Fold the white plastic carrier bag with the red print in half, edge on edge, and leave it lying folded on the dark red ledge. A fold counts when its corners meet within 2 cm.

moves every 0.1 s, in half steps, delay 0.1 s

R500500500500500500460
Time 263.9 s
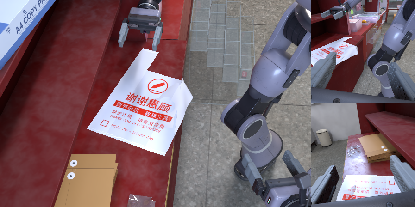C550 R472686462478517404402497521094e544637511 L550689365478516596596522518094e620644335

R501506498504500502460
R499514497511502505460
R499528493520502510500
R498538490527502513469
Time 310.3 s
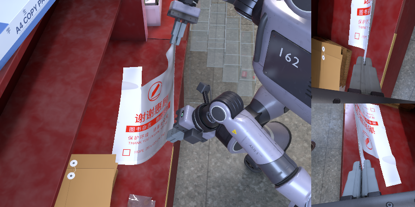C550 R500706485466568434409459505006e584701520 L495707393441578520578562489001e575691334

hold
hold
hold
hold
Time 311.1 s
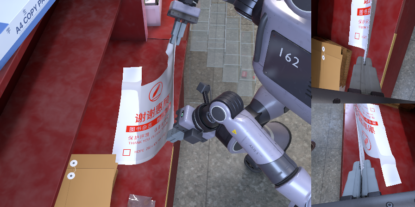C550 R500706485466568435409459505006e584701520 L495707393441578520578562489001e575691334

hold
hold
hold
hold
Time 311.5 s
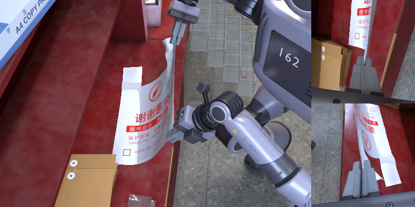C550 R500706485466568434409459505006e584701520 L495707393441578520578562489001e575691334

hold
hold
hold
hold
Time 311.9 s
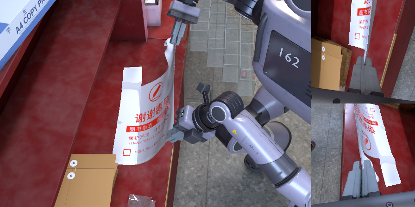C550 R500706485466568434409459505006e584701520 L495707393441578520578562489001e575691334

hold
hold
hold
hold
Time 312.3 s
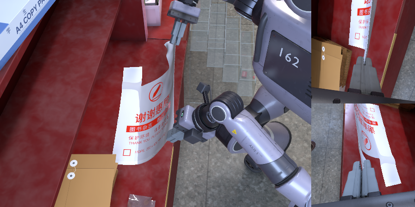C550 R500706485466568434409459505006e584701520 L495707393441578520578562489001e575691334

hold
hold
hold
hold
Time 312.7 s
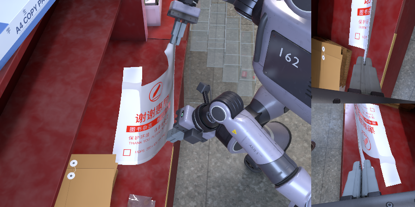C550 R500706485466568435409459505006e584701520 L495707393441578520578562489001e575691334

hold
hold
hold
hold
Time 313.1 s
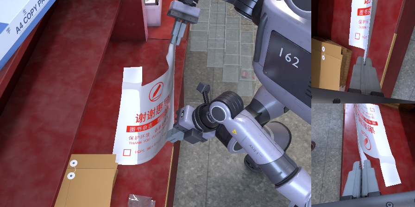C550 R500706485466568435409459505006e584701520 L495707393441578520578562489001e575691334

hold
hold
hold
hold
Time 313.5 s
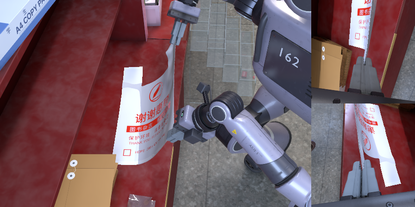C550 R500706485466568435409459505006e584701520 L495707393441578520578562489001e575691334

hold
hold
hold
hold
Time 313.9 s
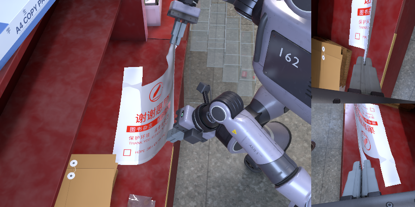C550 R500706485466568434409459505006e584701520 L495707393441578520578562489001e575691334

hold
hold
hold
hold
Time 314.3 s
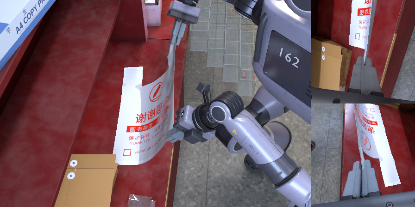C550 R500706485466568435409459505006e584701520 L495707393441578520578562489001e575691334

hold
hold
hold
hold
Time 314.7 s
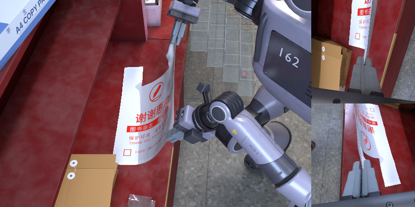C550 R500706485466568435409459505006e584701520 L495707393441578520578562489001e575691334

hold
hold
hold
hold
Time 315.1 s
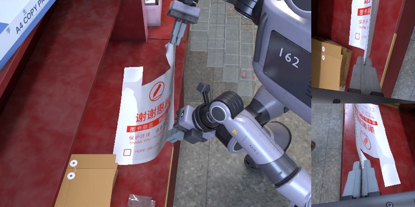C550 R500706485466568435409459505006e584701520 L495707393441578520578562489001e575691334

hold
hold
hold
hold
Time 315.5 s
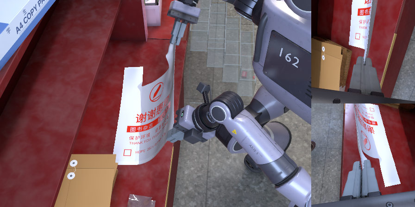C550 R500706485466568434409459505006e584701520 L495707393441578520578562489001e575691334

hold
hold
hold
hold
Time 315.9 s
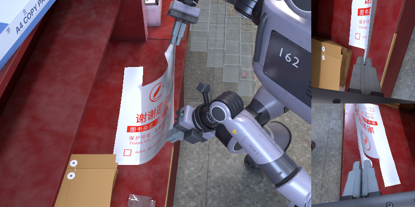C550 R500706485466568435409459505006e584701520 L495707393441578520578562489001e575691334

hold
hold
hold
hold
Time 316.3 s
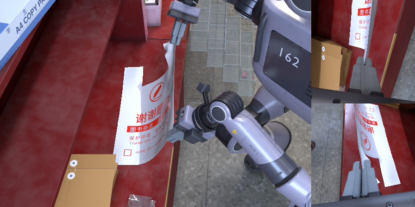C550 R500706485466568434409459505006e584701520 L495707393441578520578562489001e575691334

hold
hold
hold
hold
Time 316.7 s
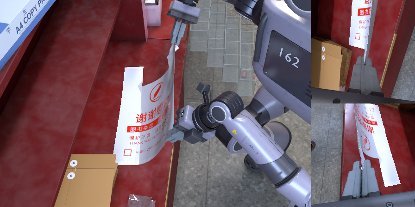C550 R500706485466568435409459505006e584701520 L495707393441578520578562489001e575691334

hold
hold
hold
R503496499500500496500 L501496498498500495500
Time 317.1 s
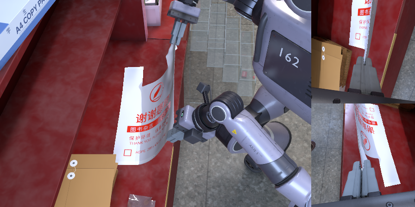C550 R500706485466568435409459505006e584701520 L495707393441578520578562489001e575691334

R507490499500502491500 L501490498498500490500
R511482496499502488500e489492513 L501482498498500486500
R513478496500502487500e484496510 L502478496498500481500
R513478496499502484500e479498510 L502476496497500479500
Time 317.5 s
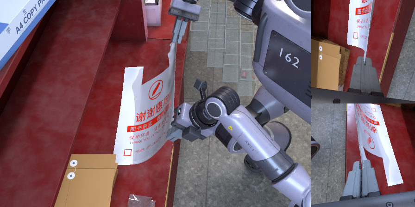C550 R502703484471570435406466506006e582700522 L495704392448583519583554488001e572687336

R513480497501504485500e479498510 L500476496498500481500
R511484496500502487500e484496510 L502482496498500486500
R508488497500502491500 L502488496498500490500
R504494500 L501492498498500495500
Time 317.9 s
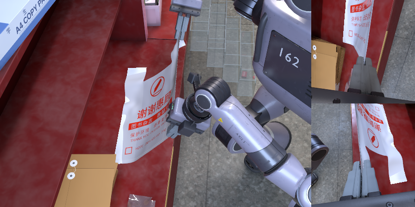C550 R504700483476572435404475508006e578699524 L496700392458589518589545487001e568681338

R502498501501500498500
hold
R500500500
hold
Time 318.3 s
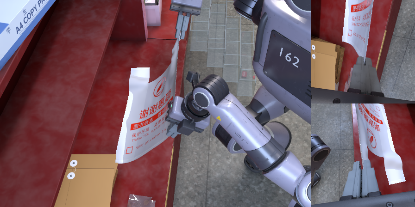C550 R505699483476573435403476508006e578699525 L496699391459589518589544487001e568681339

hold
hold
hold
L500500500
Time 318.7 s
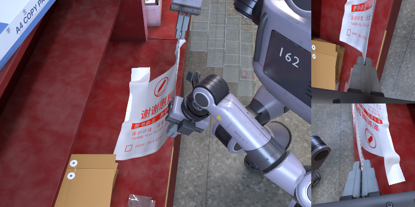C550 R505699483476573435403476508006e578699525 L496699391459589518589544487001e568681339

hold
hold
hold
hold
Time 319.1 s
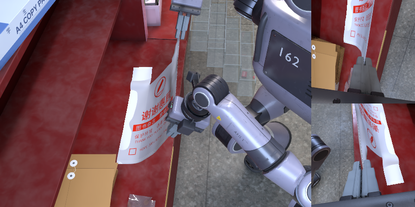C550 R505699483476572435403476508006e578699525 L496699392459589518589544487001e568681339

hold
hold
hold
hold
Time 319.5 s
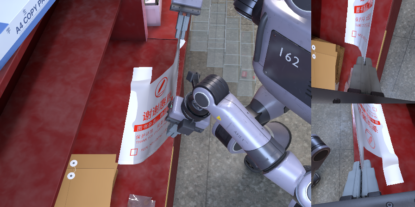C550 R505699483476572435403476508006e578699525 L496699392459589518589544487001e568681339

hold
hold
hold
hold
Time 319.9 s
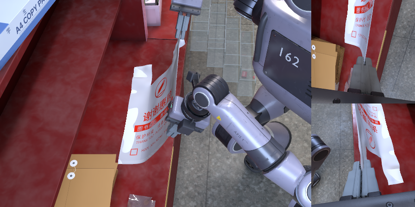C550 R505699483476572435403476508006e578699525 L496699392459589518589544487001e568681339

hold
hold
hold
hold
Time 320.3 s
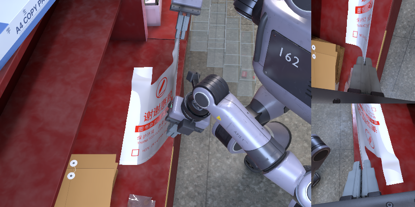C550 R505699483476573435403476508006e578699525 L496699392459589518589544487001e568681339

hold
hold
hold
hold
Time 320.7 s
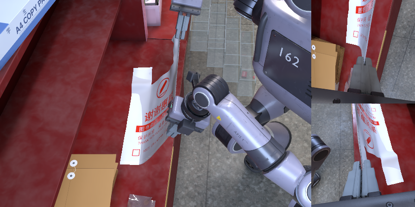C550 R505699483476572435403476508006e578699525 L496699392459589518589544487001e568681339

hold
hold
hold
hold
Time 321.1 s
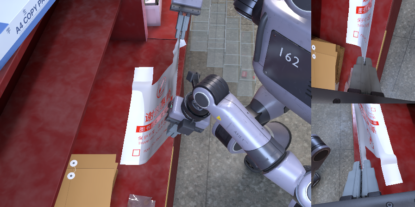C550 R505700483476572435403476508006e578699525 L496699392459589518589544487001e568681339

hold
hold
hold
hold
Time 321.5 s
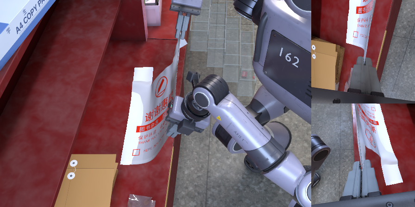C550 R505699483476573435403476508006e578699525 L496699392459589518589544487001e568681339

hold
hold
hold
hold
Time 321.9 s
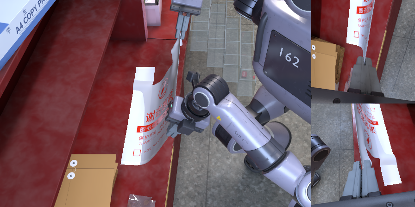C550 R505699483476572435403476508006e578699525 L496699392459589518589544487001e568681339

hold
hold
hold
hold
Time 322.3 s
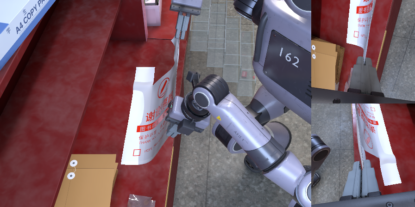C550 R505700483476573435403476508006e578699525 L496699392459589518589544487001e568681339

hold
hold
hold
R496502500 L496502500
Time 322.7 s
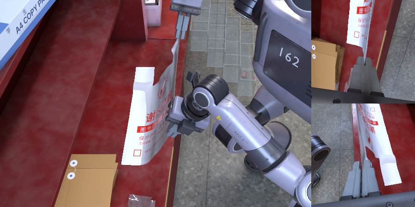C550 R505700483476572435403476508006e578699525 L496699392459589518589544487001e568681339

R490504502500502500500 L490506502
R486508502 L486508502501498498500
R486508502503502499500 L487508500
R483508503503502499500 L485506499
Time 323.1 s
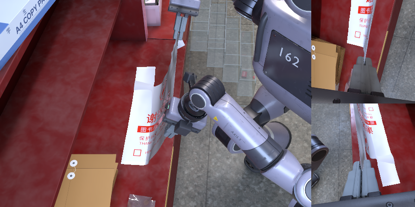C550 R502701483476573436403476509006e577699525 L494701392459589518589543488001e568681340

R483508503503504499500 L486506502
R483508503 L486508502
R486508502502502501500 L486508502
R486508502502502501500 L484508501
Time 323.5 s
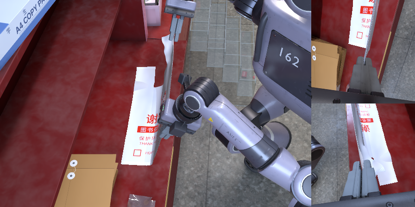C550 R499702484475574437403476510006e574699526 L490702392459590518589543488001e566680342

R486508502 L486508502
R486508502502504501500 L487508500501500503500
R485510504 L486508502500500504500
R485510504504504500500 L484508501500500504500
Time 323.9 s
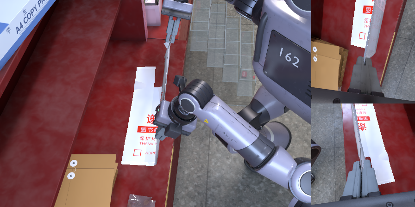C550 R496704484473574439404476512006e573699526 L487704393458589518589545488001e566680343

R483508503504504500500 L486508502
R484508501504506502500 L487508500501500503500
R486510502504506502500 L486508502500500504500
R487510503 L486510502
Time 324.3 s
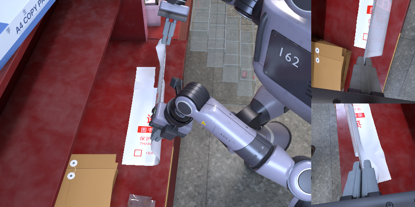C550 R493706485471576442404475515006e572699527 L484705393456588519588546488001e566681344

R485508504504504500500 L486510502501500503500
R483508503 L484510501500500504500
R486508502504504502500 L485508499
R485510504504506502500 L486508502501500503500
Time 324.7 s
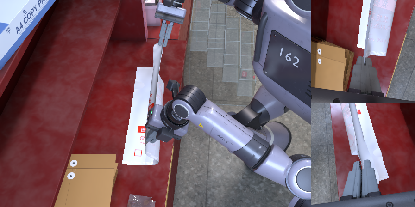C550 R489708485469577445405474517006e570698527 L481708393454587519586549488001e565681346

R485510504 L487508500501500503500
R485510504504504502500 L487510500500500504500
R486510502504504502500 L488512501500500504500
R486510502504504502500 L487512500500498504500
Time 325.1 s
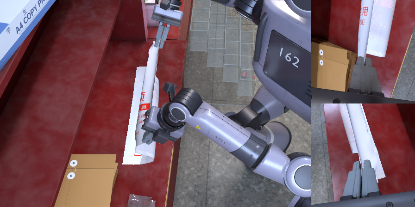C550 R486710486467578447406473519006e568699528 L478710394451585519585551488001e565682347

R486512502504504502500 L486510502500498504500
R487512503 L486508502502500505500
R487510503502504501500 L487510500502500505500
R485512504504504502500 L487510500501500507500
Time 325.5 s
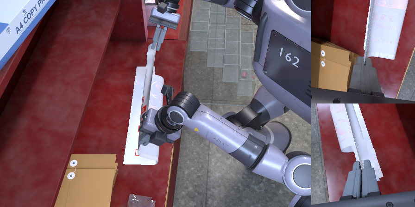C550 R484712486465579449406472520006e567699528 L476712394449584520584554489001e565682348

R486512502 L488512501499500506500
R487512503504502502500 L488512501499500506500
R487512503504504502500 L488512501500500504500
R487512503 L487512500502500505500e499498497
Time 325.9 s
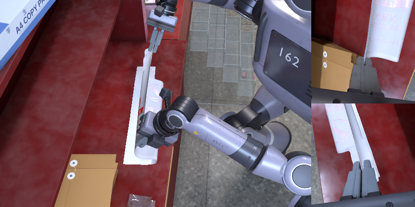C550 R481715487463580452407470522006e566699528 L473714394445581520581557489001e565684349

R487512503501504503500 L487512500502500505500e501496494
R487512503503504504500 L487510498501500507500e501498494
R487512503 L488510501e501496498
R488510501504502502500 L488510501500500504500e500498500
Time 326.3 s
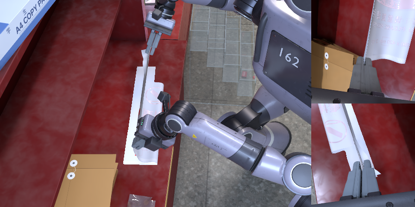C550 R478718487461580454408468524006e565700527 L470717394442579520579561489001e565683349

R490508502 L490508502500500504500
R493504501502502501500
hold
R500500500
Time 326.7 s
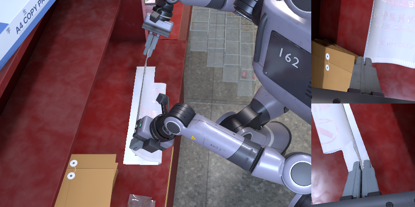C550 R476719487460580456409468524006e564700527 L469718395440578521578562489001e565683349

hold
hold
hold
hold
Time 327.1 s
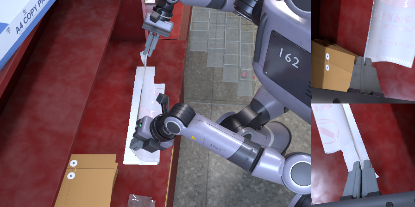C550 R476719487460580456409468524006e564700527 L469718395440578521578562489001e565683349

hold
hold
hold
hold
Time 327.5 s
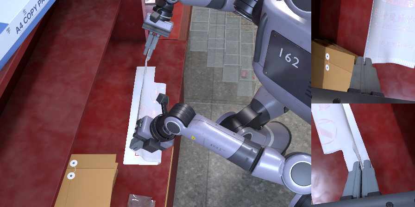C550 R476719487460580456409467524006e564700527 L469718395440578521578562489001e565683349

hold
hold
hold
hold
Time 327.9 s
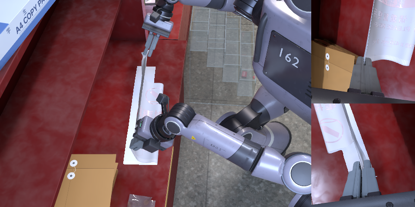C550 R476719487460580456408468524006e564700527 L469718395440578521578562489001e565683349

hold
hold
hold
hold
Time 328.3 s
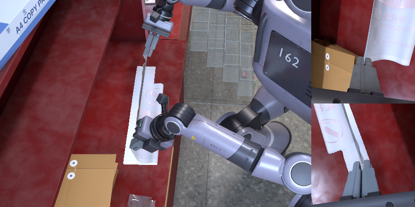C550 R476719487460580456409468524006e564700527 L469718395440578521578562489001e565683349

hold
hold
hold
hold
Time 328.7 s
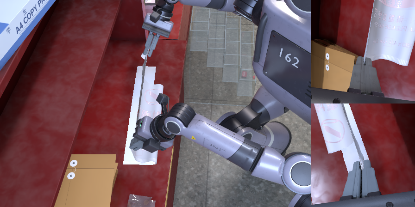C550 R476719487460580456409468524006e564700527 L469718395440578521578562489001e565683349

hold
hold
hold
hold
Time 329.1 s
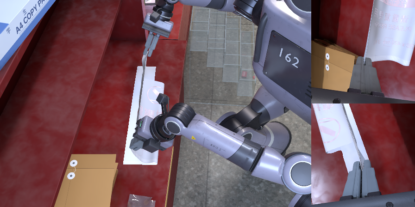C550 R476719487460580456409468524006e564700527 L469718395440578521578562489001e565683349

hold
hold
hold
hold
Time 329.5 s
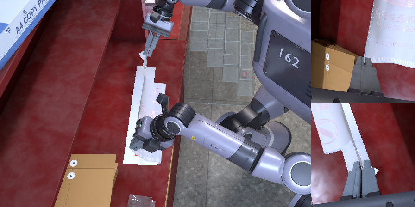C550 R476719487460580456409468524006e564700527 L469718395440578521578562489001e565683349

hold
hold
hold
hold
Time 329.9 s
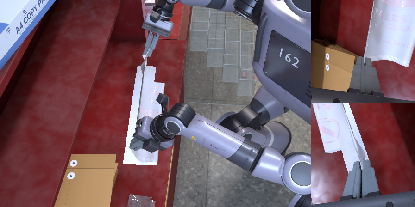C550 R476719487460580456409468524006e564700527 L469718395440578521578562489001e565683349

hold
hold
hold
hold
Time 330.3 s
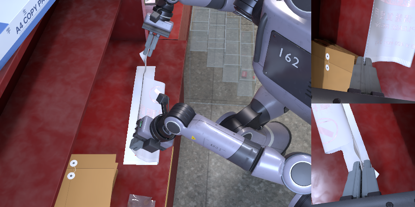C550 R476719487460580456409468524006e564700527 L469718395440578521578562489001e565683349

hold
hold
hold
hold
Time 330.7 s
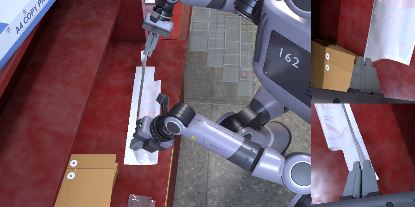C550 R476719487460580456409468524006e564700527 L469718395440578521578562489001e565683349

hold
hold
hold
hold
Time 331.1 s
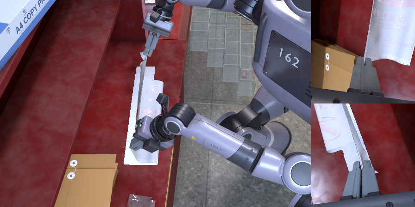C550 R476719487460580456409467524006e564700527 L469718395440578521578562489001e565683349

hold
hold
hold
hold
